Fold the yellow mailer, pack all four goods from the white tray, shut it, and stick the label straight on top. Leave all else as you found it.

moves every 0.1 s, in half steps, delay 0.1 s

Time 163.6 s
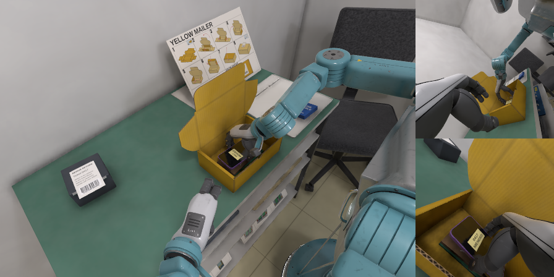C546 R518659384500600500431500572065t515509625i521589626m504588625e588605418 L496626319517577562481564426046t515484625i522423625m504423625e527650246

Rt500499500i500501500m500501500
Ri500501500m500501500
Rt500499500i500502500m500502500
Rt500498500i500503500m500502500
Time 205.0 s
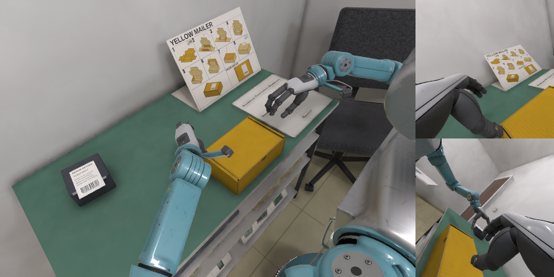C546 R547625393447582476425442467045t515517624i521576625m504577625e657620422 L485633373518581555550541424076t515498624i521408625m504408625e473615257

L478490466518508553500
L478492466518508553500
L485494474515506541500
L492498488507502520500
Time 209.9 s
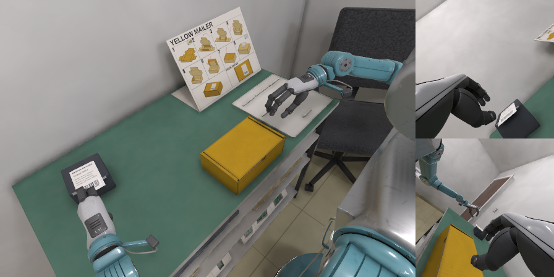C546 R547625393447582477425442467045t515517624i521576625m504577625e657620422 L423634328452558566535582454024t515472625i521433625m505434625e497639229

L485522516
L471540531
L464550538500502500500
L462550539
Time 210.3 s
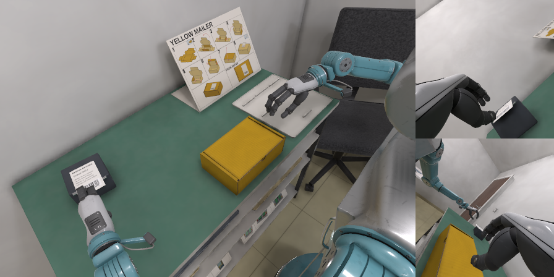C546 R547625393448582477425443467045t515517624i521576625m504577625e657620422 L418641334453558567534582454024t515472625i521433625m505434625e492637234

L462538542
L465524548
L469512544
L477504534
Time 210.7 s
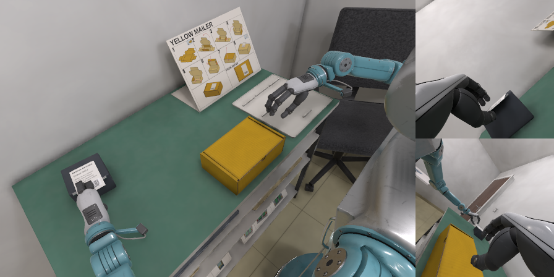C546 R547625393448582477425443467045t515517624i521576625m504577625e657620422 L410647344453558567534582454024t515473625i521433625m505434625e485634244

L486500518
L495500507
hold
Lt500496500i500503500m500502500
Lt500494500i500505500m500504500
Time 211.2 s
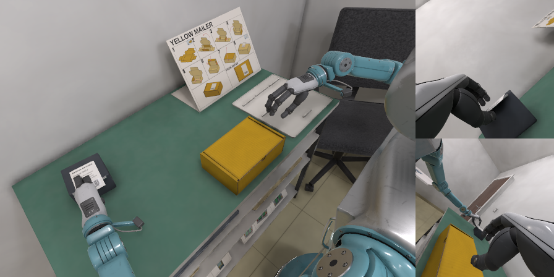C546 R547625393448582477425442467045t515517624i521576625m504577625e657620422 L408647346453558567534582454024t515473625i521433625m505434625e483633247

Lt500494500i500505500m500504500
Lt500495500i500505500m499504500
Lt500495500i500505500m499504500
Lt500495500i500506500m500505500
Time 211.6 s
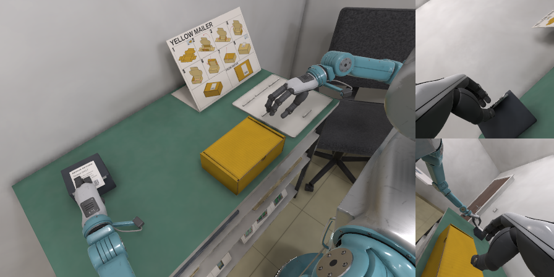C546 R547625393448582476425442467045t515517624i521576625m504577625e657620422 L408647346453558567534582453011t515465625i521440626m504439625e483633247

Lt500495500i500506500m500505500
Lt500495500i500506500m500505500
Lt500495500i500505500m500505500
Lt500499499i500501499m500505500
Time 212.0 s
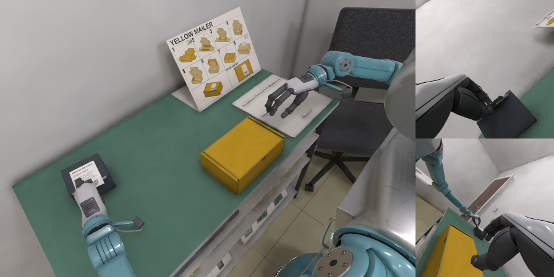C546 R547625393448582476425442467045t515517624i521576625m504577625e657620422 L408647346453558567534582454001t515461625i521445626m504444625e483633247

Lt500492497i499507497m500502499
Lt502479491i499514493m501505496
Lt504468484i498521490m501508494
L500500500t504467483i498523489m501510495
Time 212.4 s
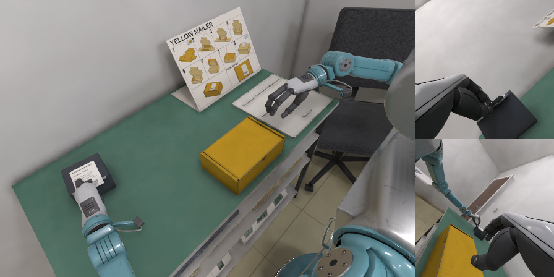C546 R547625393447582476425442467045t515517624i521576625m504577625e657620422 L408647346453558567534582454000t515459624i521447626m504446625e483633247

L499494501i497523489m500510495
L495484507
L491468511i498523488
L489452512
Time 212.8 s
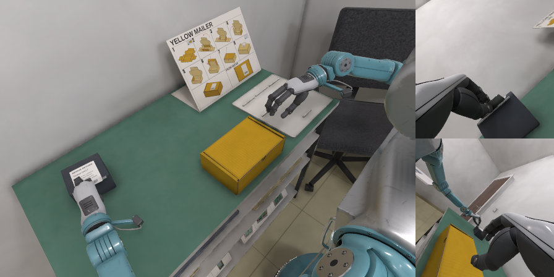C546 R547625393448582476425442467045t515517624i521576625m504577625e657620422 L408645347453558567534582453000t515457624i521448626m503447624e482632248

L489436512
L492428509
L500420500
L508424491
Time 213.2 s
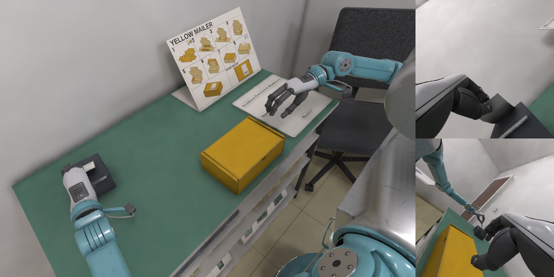C546 R547625393448582476425442467045t515517624i521576625m504577625e657620422 L406631349453558566534582453000t515456623i521448626m503447625e480629249

L506450492
hold
Lt508471485m502512493
hold
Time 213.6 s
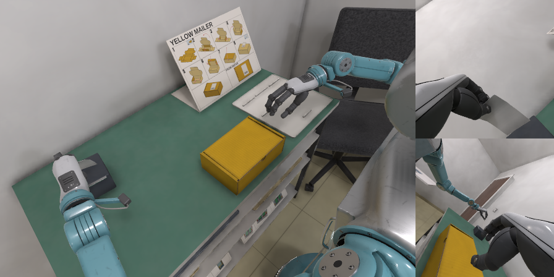C546 R547625393447582476425442467045t515517624i521576625m504577625e657620422 L407622348453558566534582453000t511456623i522449625m503445626e479627248

Li498520489m501514492
R494500505504500499500t500503500i500497500m500497500 L503500497
R472504525512496495500t500505500i500496500m500496500 L512494489t511471485i498519490m500515492
R448508544522492491500t500501500i501500500m500501500 L531486486
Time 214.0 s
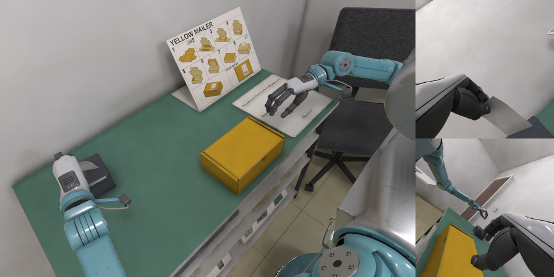C546 R546625394448583478425444465042t515518624i521575625m504575625e653621423 L407622348453558567534582453000t510456623i520450625m503444626e480628247

R438510550528490489500t500505500i500497500m500499500 L562486504500498500500
R439510552528492489500t500501500i500499500m500498500 L591490526500494500500t513471485m504514492
R439510555528492489500t500504500i500497500m500498500 L604496547500492500500
R437510553528492489500t501510498i500493499m500496500e420480510 L608500564500494500500
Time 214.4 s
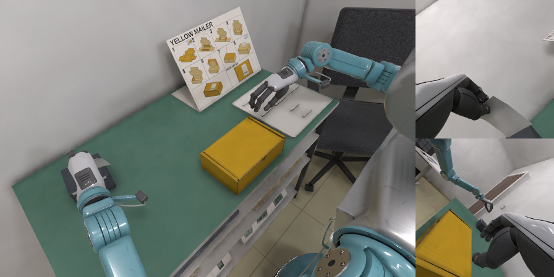C546 R534627404455589489424456452037t515522624i521572625m504574625e639622426 L419619349452558566535582454000t511456623i521450625m502445626e486639249

R436510552528492489500t500499500i500501500m500499500 L608502573500494500500
R439510552529492490500i500502500 L609502574500494500500
R439512552529492490500 L611504573500494500500t513471485m499515491
R439512552526492490500 L611502573501494501500
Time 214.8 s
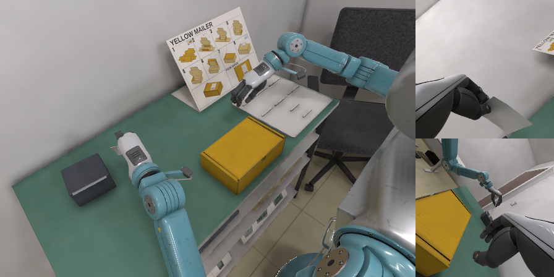C546 R520630417464593507425476438034t515522624i521572625m504572625e617616427 L446620365448558563538582456000t512456623i521450625m507444626e501658273

R439512552526492490500 L610502576500494500500e567532590
R445510546526494490500 L610504576500494500500t514471484m495516490e540512572
R466506528517496495500 L611502573500496500500e512494556
L608502570500496500500e498482555
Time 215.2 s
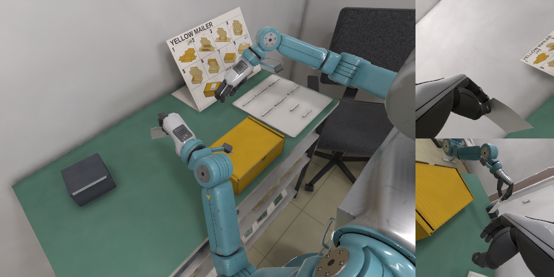C546 R508633428470593522428493431036t515521624i521572625m504572625e603611424 L470621381445558561540582458000t512456623i521450625m509445625e510661289

L604502568500494500500t516471484m496517489e497476559
L593504562e497472559
R500500500 L567502545500498500500e493474546
L541502528500498500500t517470484m498516490e491480529
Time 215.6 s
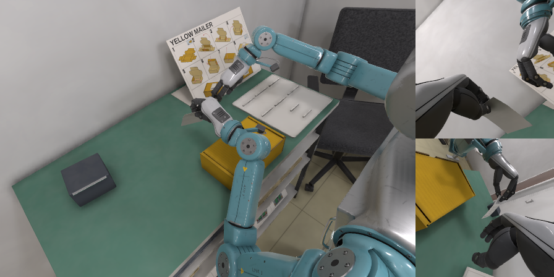C546 R507633429470592523428494431036t515521624i521572625m504572625e603611424 L489621394443557559541582460000t512456623i521450625m507445625e510657299

L518502514e494488514
hold
hold
Lt518470483
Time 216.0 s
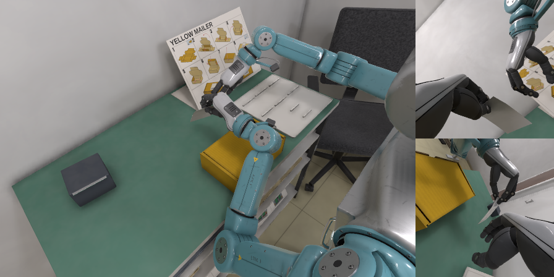C546 R507633429470592523428494431036t515521624i521572625m504572625e603611424 L494621398442557558542582461000t512456623i521450625m506445625e509654303

B499499500
B490497500
B476493500
B462489500
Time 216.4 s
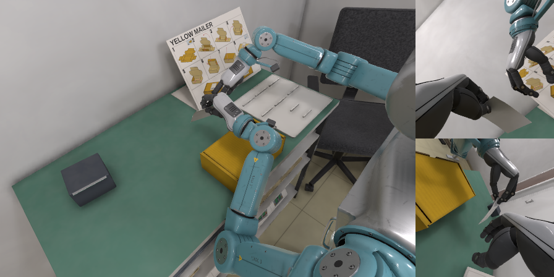C546 R509633428470593523428494431036t515521624i521572625m504572625e607611422 L496622397443558558542582460000t512456623i521450625m506445625e513655300

B453486499
B449484499
B451485500
B458487500
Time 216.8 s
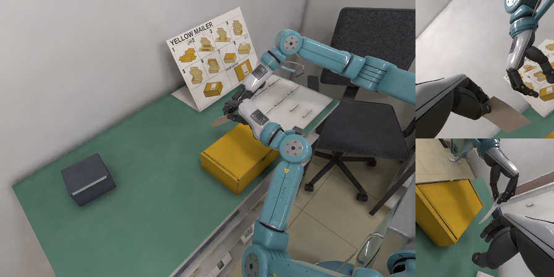C546 R527633418470592523428494431036t515521624i521572625m504572625e623611414 L513621387443557559542582460000t512456623i521450625m506445625e528654292

B470491500
B485496500
hold
L496502501
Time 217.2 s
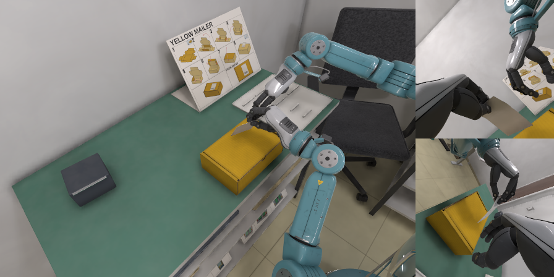C546 R540633411469592523428494431036t515521624i521572625m504572625e636611407 L527621380443557559541582460000t512456623i521450625m506445625e541655285

hold
hold
hold
hold
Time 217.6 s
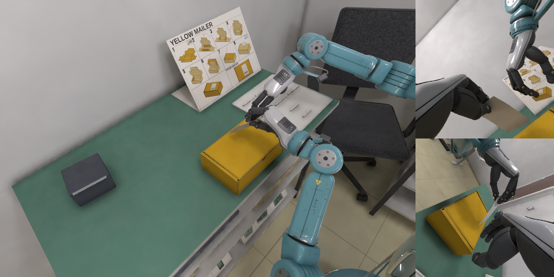C546 R539633412470592523428494431036t515521624i521572625m504572625e635611407 L526621380443557559542582460000t512456623i521450625m506445625e541654286

L498504507500488500500
L496506514500474500500
L498508518500470500500
L499508517500470500500e522480545
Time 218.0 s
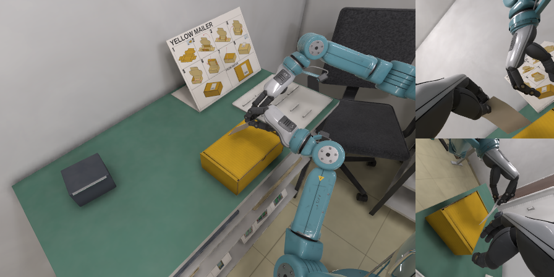C546 R539633412470592523428494431036t515521624i521572625m504572625e635611407 L525622382436557551546582466000t512456623i521450625m506445625e546654292

L498508515500470500500e507470547
L495506515500472500500e505466544
L498504510500482500500e504478529
hold
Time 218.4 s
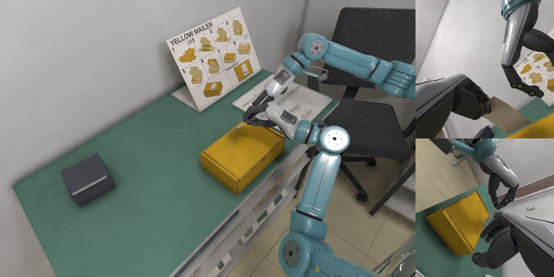C546 R539633412470592523428494431036t515521624i521572625m504572625e635611407 L524623385427557537552582476000t512456623i521450625m506445625e548648300

L500500500
hold
hold
hold
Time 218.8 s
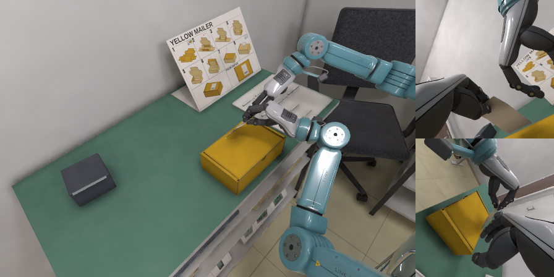C546 R539633411470592523428494431036t515521624i521572625m504572625e635611407 L524623385427557536553582477000t512456623i521450625m506445625e548648300

hold
L497500500
hold
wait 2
L493502501500502500500
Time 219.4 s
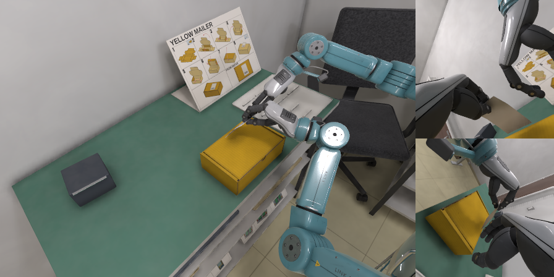C546 R539633411470592523428494431036t515521624i521572625m504572625e635611407 L524623385427557536553582477000t512456623i521450625m506445625e547648300

L489506502500506500500e478494490
L490512501e475494490
L496520498e485498492
L510526491e496508487
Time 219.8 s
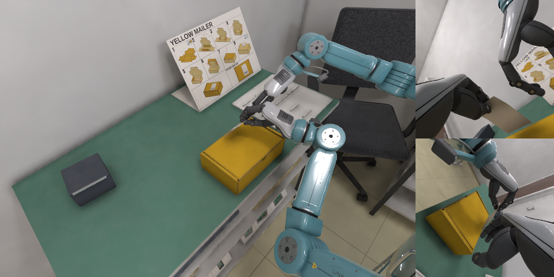C546 R539633411470592523428494431036t515521624i521572625m504572625e635611407 L522625385427557538552582475000t512456623i521450625m506445625e544647298

R495500497 L520528480
R474502480 L524534476
R448506463 L521536476
R435508454 L520540480
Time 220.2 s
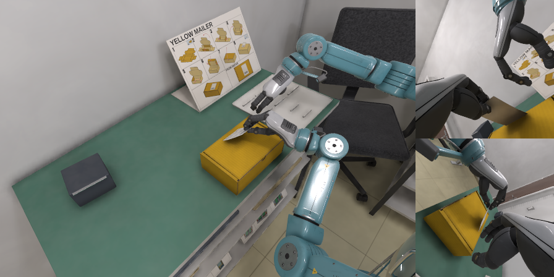C546 R536633409470592523428494431036t515521624i521572625m504572625e630611405 L526632381428557538552582475000t512456623i521450625m506445625e545652293

R436510453 L515542484
R439516453 L512544487
R442524453 L510542491
R445532453500502500500 L506526495
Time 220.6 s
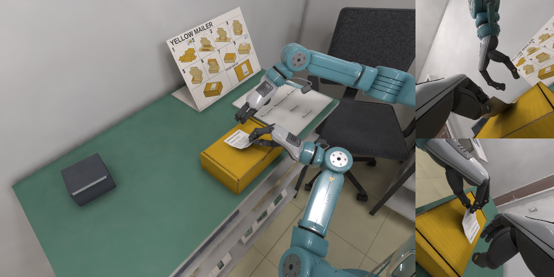C546 R522636399470593523428494431036t515521624i521572625m504572625e618610398 L529641378428557538552582475000t512456623i521450625m506445625e547656289

R454538458
R473540473
R491534490 Lt513476489i499514493m499513493
R500520500 Lt505492497i499505498m499504498
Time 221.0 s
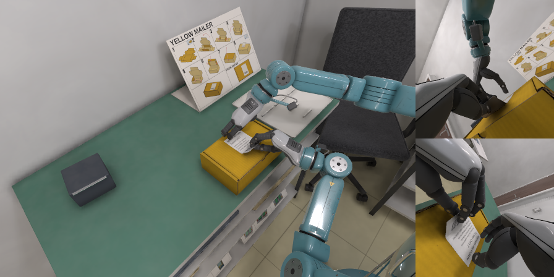C546 R514644391471593523428494431036t515521624i521572625m504572625e613613393 L530643377427557538552582475000t512456623i521450625m506445625e547656289

R501508501 L501500499t500501500i500499500m501500500
Lt500501500i500499500m501499500e494496503
Lt500501500i500499500m501498500
L499500501t501502500i500498500m500497500
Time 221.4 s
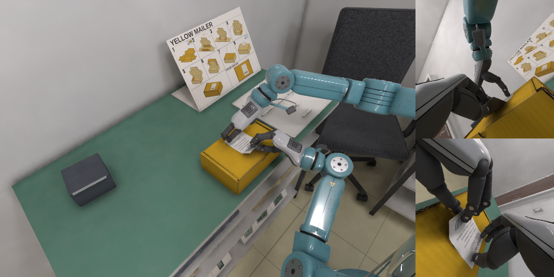C546 R514645391470592524428494431036t514521624i521572625m504572625e613614392 L530643377428557538552582475000t512458624i521448625m506444625e547656289

Rt502500500 Lt501507500i500493500m500494500
Lt503515500i500488500m499489500
Lt504518500i500488500m499490500
Rt503500501 Lt505515500m499495500
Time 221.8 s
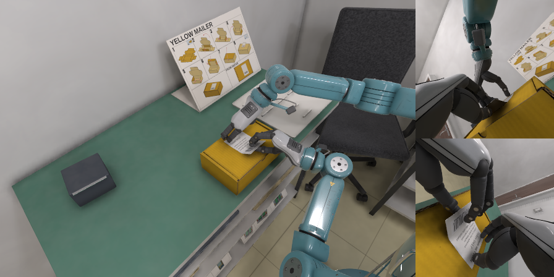C546 R514645391470592524428494431036t514521624i521572625m504572625e613614393 L530643377427557538552582475017t512468624i521439625m506435625e547656289

Lt505511500m499500500
Lm499501500
Lt504509501i500499500
L504502502t504508502
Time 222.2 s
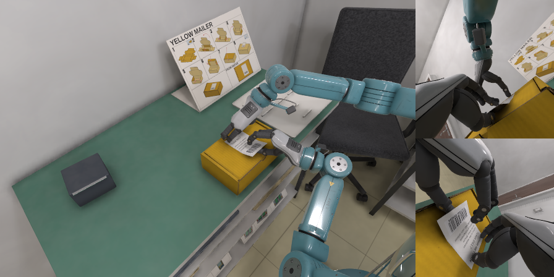C546 R514645391470592524428494431035t515522625i521572625m504572625e613613393 L529643377427557538552582476026t514474622i521433625m504433625e546656289

L503500503
L503498503t504507502
Rt503499500 L503498503
L503496503t504505502
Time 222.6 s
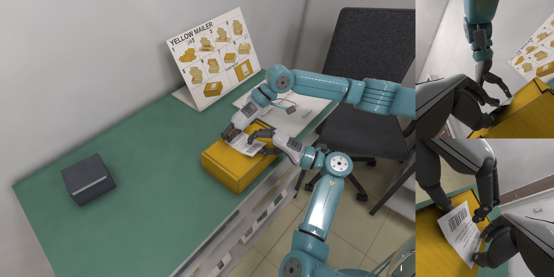C546 R514645391470592524428494431035t515522625i521572625m504572625e613613393 L530642377427557538552582475029t515477624i521433625m504433625e546655289

L503494503t504504501
L501496501t504502501
L503496500t504500501
L513496491t503498500
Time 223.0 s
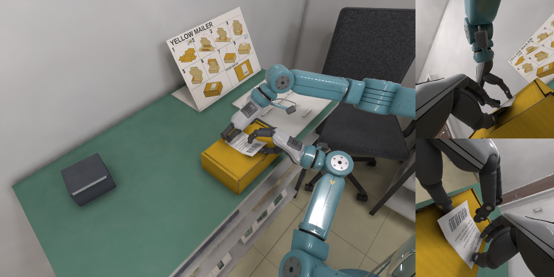C546 R514645391470592524428494431035t515522624i521572625m504572625e613613393 L530641377427557538552582475032t516480625i521433625m504433625e546655289

L524496479t502497500
L533496465t498495499
Rt503498501 L538496461t497496499
L526498475
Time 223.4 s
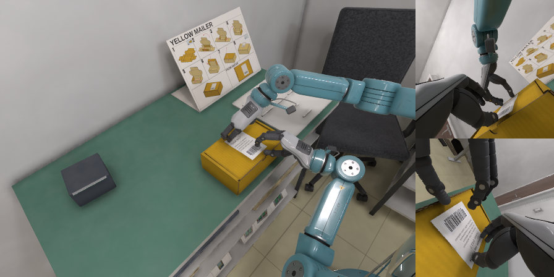C546 R514645391470592524428494431035t515522624i521572625m504572625e613613393 L537640370428557539552582475028t517475625i521433625m504433625e549658286

hold
hold
L499500501
L495494497
L469464477497508497500e460490482
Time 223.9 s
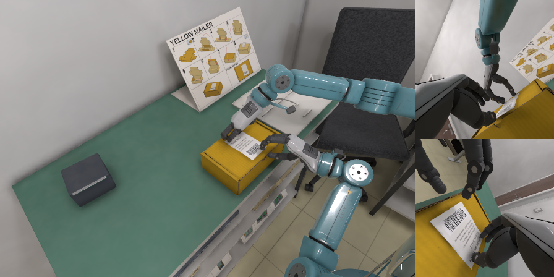C546 R514645391470592524428494431035t515522625i521572625m504572625e613613393 L538640369428557538552582475027t516474624i521433625m504433625e549658286

L437438457495518494500e426482459
Rt504498500 L410448444495522494500e413480427
R501508501 L394470442493520495500e411476400
R507508496 L382484452493520495500e416464390
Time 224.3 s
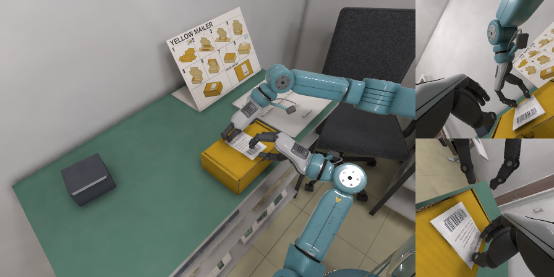C546 R514645391470592524428494431035t515522624i521572625m504572625e613613393 L523630360435561545551579466027t516474624i521433625m504433625e531654271

R515508487 L376488466495522494500e422452392
R527508476t504498500e529512520 L373492484495522494500e433442404
R537508467e537514523 L381492496495520494500e447440426
R543508461497500500500e538518522 L424494499499512496500e471462459
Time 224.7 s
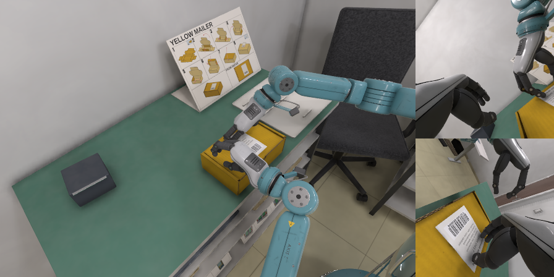C546 R517645388470592524428494431036t515521624i521572625m504572625e616615395 L500628354444566550548575455027t515474624i521433625m504433625e519646255

R542508460e536518519 L473500500e491488487
R542508460 L496504501
R539508463t505500500
R531506469t504501501
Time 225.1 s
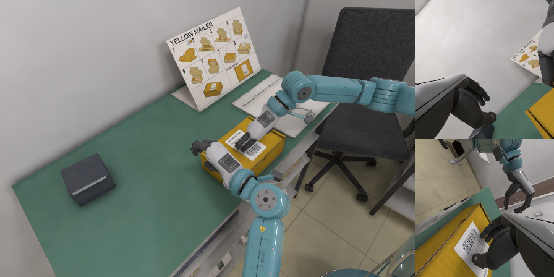C546 R526645379469592524428494431037t515520624i521572625m504572625e625618400 L490627354448567553547574452027t515474624i521433625m504433625e516641249

R524500482
R518470500
R517438519
R529436541t498500499
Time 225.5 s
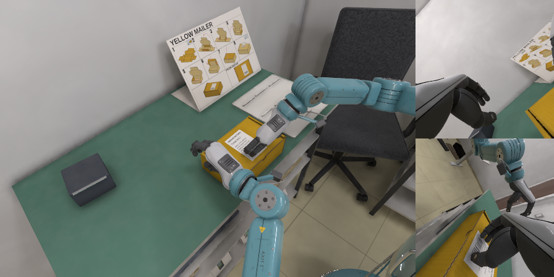C546 R531641377470592523428494431036t518521625i521572625m504572625e627616402 L490627354448567553547574453027t515474624i521433625m504433625e516641249

R546458561t497500499
R554472572500498500500
R555476574t498500500 L501500501
R554476572
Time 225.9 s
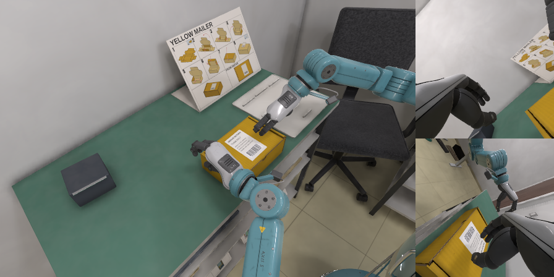C546 R540632390469592523428493431036t516521624i521572625m504572625e638613407 L491627354448567553547574453027t515474624i521433625m504433625e516641249

R550478568
R532488544
hold
R500500500
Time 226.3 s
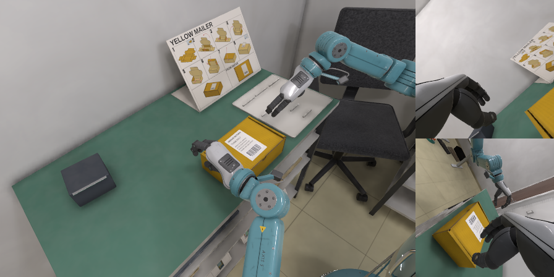C546 R549628401469592523428493431036t515521624i521572625m504572625e644612410 L491627354448567553547574453027t515474624i521433625m504433625e516641250

hold
hold
hold
hold
R497502500
